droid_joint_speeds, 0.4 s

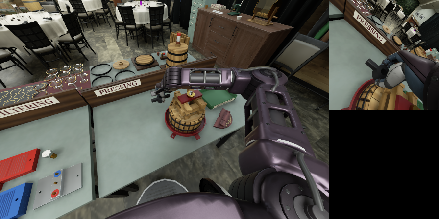R joints 88 46 -93 115 53 -70 67, 517 -102 1038, 0 0 -100, 99 17 0, 31, tips 13 14 104, 21 58 106, 6 58 105, -9 35 47, -18 35 43. Torso joints 732. Base. Head -14 52. Camera 125 -21 1447, 60 -15 -78, -25 -97 0

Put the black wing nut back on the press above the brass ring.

[0.20, 0.55, 0.18, -0.03, 0.50, 0.06, -0.69, 0.80, 0.000, 0.000, 0.000, 0.000, 0.000, 0.000, 0.000, 0.000, 0.000, 0.000, 0.000, 0.000, 0.000, 0.000, 0.000, 0.001, 0.000, 0.000, 0.000, 0.00, 0.00]
